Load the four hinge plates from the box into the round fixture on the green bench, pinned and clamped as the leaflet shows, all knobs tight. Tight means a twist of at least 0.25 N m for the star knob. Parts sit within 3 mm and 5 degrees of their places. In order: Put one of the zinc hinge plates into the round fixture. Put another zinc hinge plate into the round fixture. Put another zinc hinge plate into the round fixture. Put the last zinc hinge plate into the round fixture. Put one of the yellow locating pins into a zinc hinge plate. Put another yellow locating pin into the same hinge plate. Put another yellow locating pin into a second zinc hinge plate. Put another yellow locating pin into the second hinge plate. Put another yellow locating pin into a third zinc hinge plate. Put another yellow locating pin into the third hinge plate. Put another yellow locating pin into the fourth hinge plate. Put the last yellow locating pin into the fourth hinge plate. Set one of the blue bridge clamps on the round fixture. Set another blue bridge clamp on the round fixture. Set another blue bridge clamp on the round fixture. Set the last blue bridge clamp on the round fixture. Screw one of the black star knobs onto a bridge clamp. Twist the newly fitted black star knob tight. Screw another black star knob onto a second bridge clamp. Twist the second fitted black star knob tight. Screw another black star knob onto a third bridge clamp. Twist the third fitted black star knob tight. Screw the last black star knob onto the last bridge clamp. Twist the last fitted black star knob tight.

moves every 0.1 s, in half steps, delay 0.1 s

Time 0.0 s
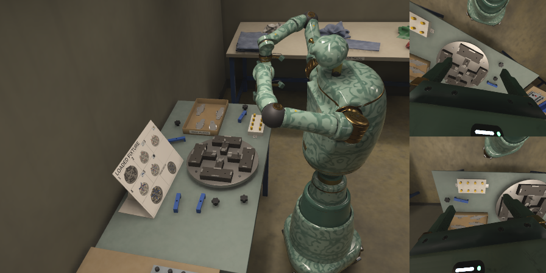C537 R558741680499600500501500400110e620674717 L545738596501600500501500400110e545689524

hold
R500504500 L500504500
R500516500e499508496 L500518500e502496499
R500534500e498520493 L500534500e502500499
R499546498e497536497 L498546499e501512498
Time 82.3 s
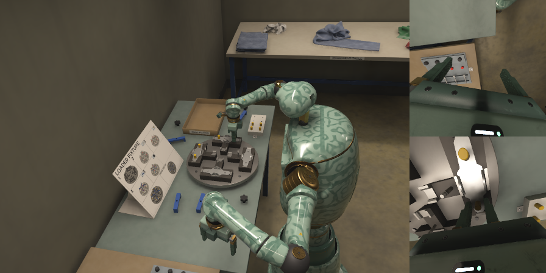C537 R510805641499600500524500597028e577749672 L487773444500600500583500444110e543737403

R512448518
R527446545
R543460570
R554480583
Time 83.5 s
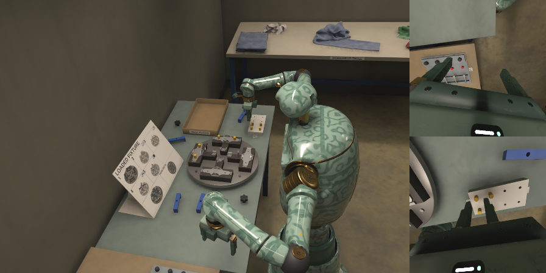C537 R536801682500600499524501597028e607735673 L487773444500600500583500444110e543737403

R516512525
R506506508
hold
hold
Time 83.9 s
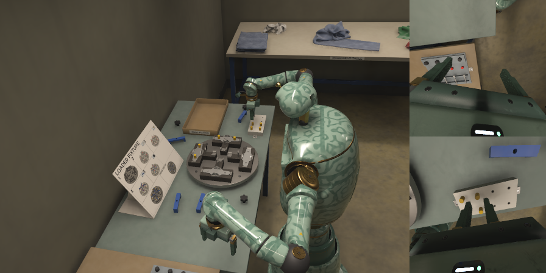C537 R540804689500600500524500597028e609734673 L487773444500600500583500444110e543737403

hold
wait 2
R501498498
R501498496
hold
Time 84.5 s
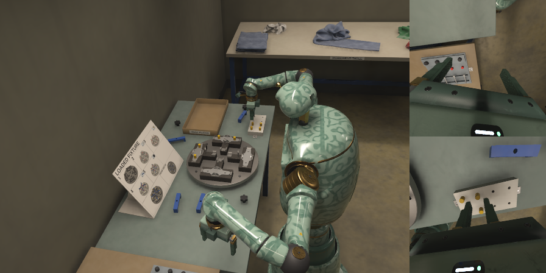C537 R540804688500600500524500597028e609734673 L487773444500600500583500444110e543737403

hold
hold
R500516500
R500532500
R500542500
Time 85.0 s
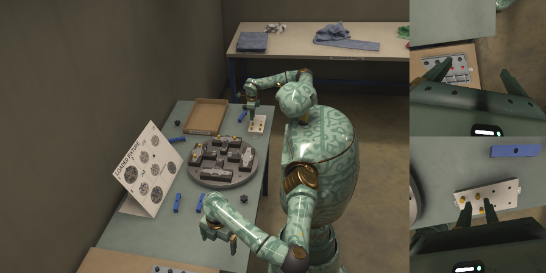C537 R540805688500600500524500597028e609735673 L487773444500600500583500444110e543737403

R502544499
R502540499
R500528500
R500516500
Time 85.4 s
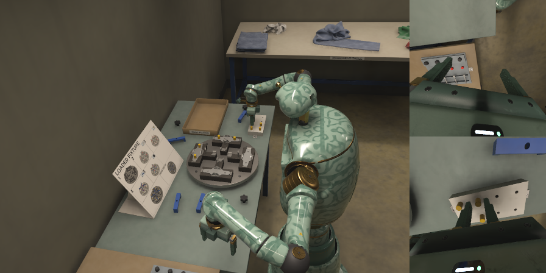C537 R540815688500600500524500597028e607737673 L487773444500600500583500444110e543737403

hold
hold
R500498500502500501472
hold
